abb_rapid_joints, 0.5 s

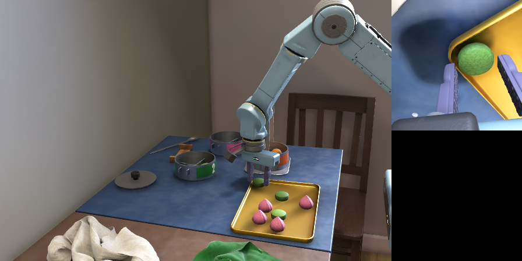R joints -19 42 -18 109 20 37 80, 552 62 26, 3 6 -100, -94 33 0, 43. Torso joints 465. Camera 290 1201 566, 34 -89 -32, -94 -34 -4
MoveAbsJ [-18.6,42.1,-17.5,109.1,19.7,36.8,80.1], vmax, fine, tool0;
g_MoveTo 43.3;
Set_torso [464.8];

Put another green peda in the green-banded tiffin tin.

MoveAbsJ [-18.7,41.9,-17.6,109.3,19.8,36.6,80.2], vmax, fine, tool0;
g_MoveTo 41.5;
